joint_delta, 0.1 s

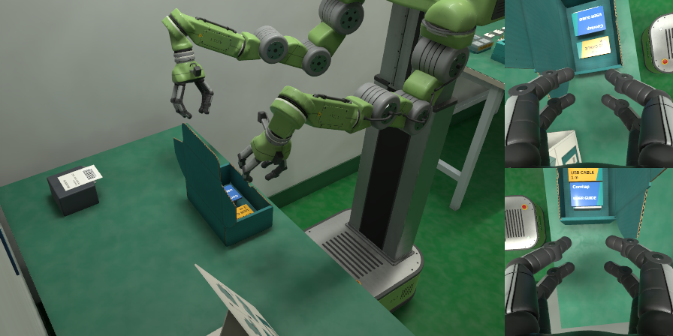R joints 12 34 68 15 92 -155 68, 628 -212 1049, 6 38 -92, 100 -5 5, 40, tips 18 -28 147, 18 28 147, -18 28 146, -18 -27 147. L joints 4 36 69 11 83 -145 50, 641 135 1055, 7 -39 -92, -96 21 -16, 36, tips 18 26 146, 18 -25 146, -18 -26 146, -18 25 146. Torso joints 660. Base. Camera 1207 930 1830, -45 -65 -62, -83 56 1

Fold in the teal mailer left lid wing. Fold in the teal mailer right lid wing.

R517611389506496569537500t500501499i500500500m500500500r500500500 L547634350516544512623504t500501500i500497501m500497501r500503501 T498 B500500500
